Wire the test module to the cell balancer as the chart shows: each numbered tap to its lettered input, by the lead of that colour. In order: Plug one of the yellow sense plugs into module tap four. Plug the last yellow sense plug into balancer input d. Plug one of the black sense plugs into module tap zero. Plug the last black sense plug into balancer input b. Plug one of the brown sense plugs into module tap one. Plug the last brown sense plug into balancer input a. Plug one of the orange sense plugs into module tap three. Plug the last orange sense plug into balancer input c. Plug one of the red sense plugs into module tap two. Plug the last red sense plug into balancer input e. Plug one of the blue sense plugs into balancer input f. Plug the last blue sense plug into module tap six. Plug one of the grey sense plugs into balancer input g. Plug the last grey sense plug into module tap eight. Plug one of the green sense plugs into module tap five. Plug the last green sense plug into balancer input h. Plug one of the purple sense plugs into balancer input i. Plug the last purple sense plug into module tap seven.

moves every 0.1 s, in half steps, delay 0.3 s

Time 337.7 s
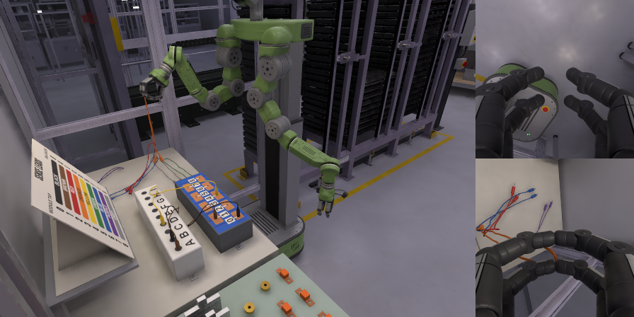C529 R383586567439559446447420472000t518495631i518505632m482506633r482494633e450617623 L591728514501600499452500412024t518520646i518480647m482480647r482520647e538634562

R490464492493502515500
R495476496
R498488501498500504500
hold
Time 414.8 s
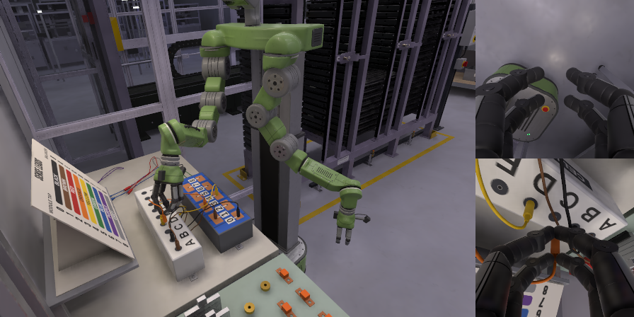C529 R431646429484591461592500462000t518494646i518505646m482509647r482491647e456618524 L598728470501600500466500406024t518520646i518480647m482480647r482520647e539634509

hold
R501508504
R502520506
R503528505
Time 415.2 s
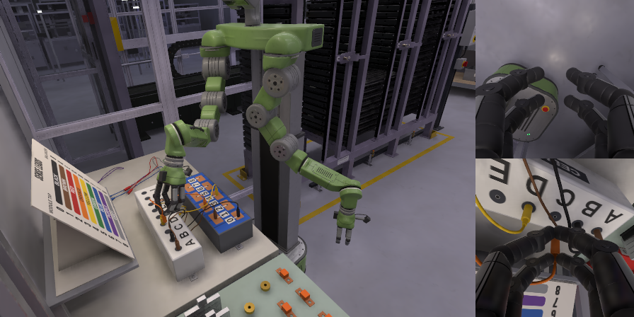C529 R432646429479591464586500449000t518494646i518505646m482509647r482491647e457617522 L598728470501600500466500406024t518520646i518480647m482480647r482520647e539634509

R502526503
R501522504
R501514504
R499510503
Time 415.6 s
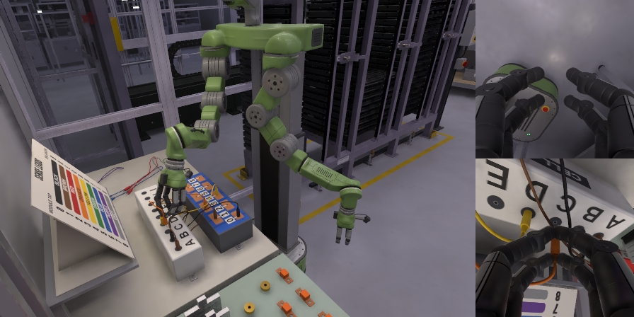C529 R432649429479591464586500449000t518494646i518505646m482509647r482491647e458618523 L598728470501600499466500406024t518520646i518480647m482480647r482520647e539634509

R499510503
R499512503
R501512504
Rt500508496i500488494m500487494r500515493
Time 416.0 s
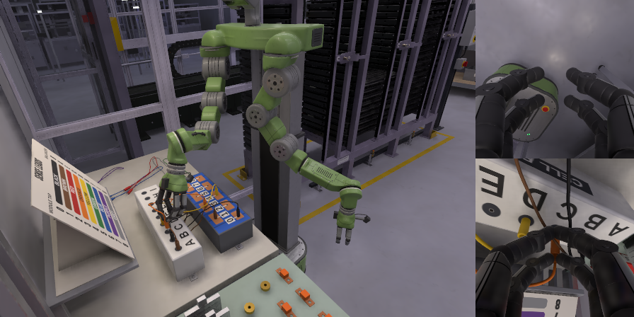C529 R432653429479591464586500449000t518494646i518505646m482509647r482491647e458620524 L598728470501600500466500406024t518520646i518480647m482480647r482520647e539634509

R501506504501500502500t500509496i500486493m500485493r500516492
Rt500510496r500517492
hold
hold
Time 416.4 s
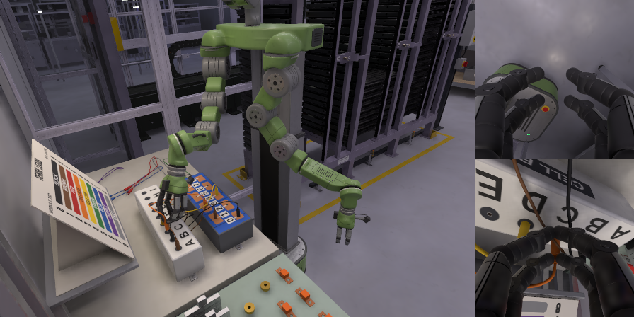C529 R432655429479590463586500449000t518494646i518505646m482509647r482492647e458620525 L598728470501600499466500406024t518520646i518480647m482480647r482520647e539634509

R499512503t500511494i500483491m500482491r500519490
R499518503t500514492i500479488m500478488r500524487
R501524504t500515492i500478488m500477488
R499524503r500524487
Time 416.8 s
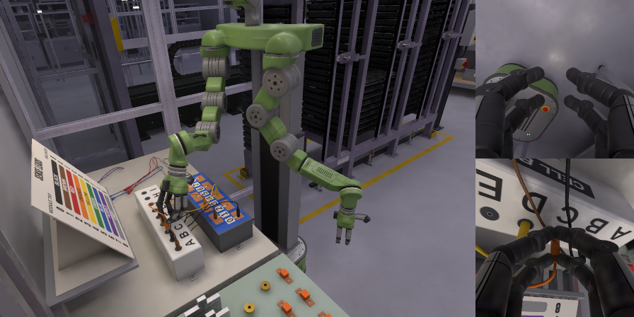C529 R432655429478590463586500449000t518495646i518505646m482508646r482492647e458620525 L598728470501600499466500406024t518520646i518480647m482480647r482520647e539634509

R499530506
R499536506
hold
hold
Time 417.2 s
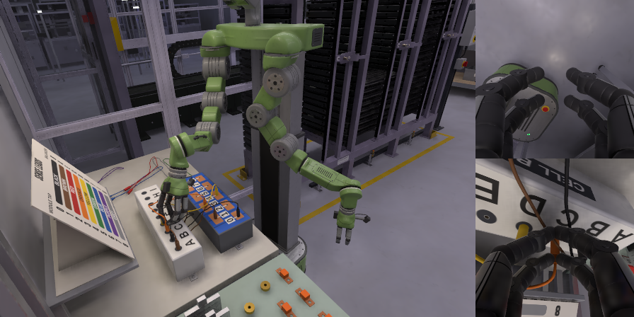C529 R432656429478590462586500449000t518495646i518505646m482508646r482492646e458621525 L598728470501600499466500406024t518520646i518480647m482480647r482520647e539634509

hold
R499520506t500513493i500480488m500478489r500523488
R498512504t500505497i500489494m500488494r500513494
R499506503t500494500i500503499m500501499r500499499
R501498504t500490500i500510500m500507500r500493500
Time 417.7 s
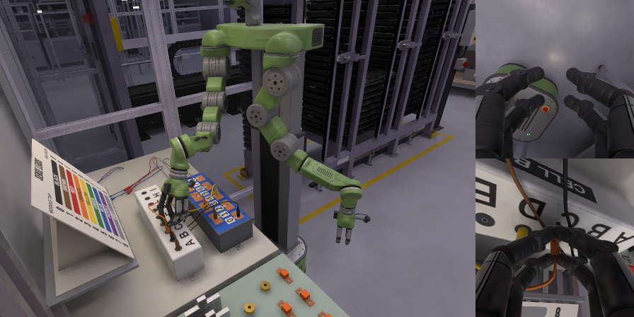C529 R432658429477589462586500449000t518495646i518505646m482508646r482492646e459622526 L598728471500600499466500406024t518520646i518480647m482480647r482520647e539634509

R502486506t500491501i500510501m500508501r500492501
R503468508m500508501r500492501
R509440516i500504501r500497501
R513420523503506498500r500499500
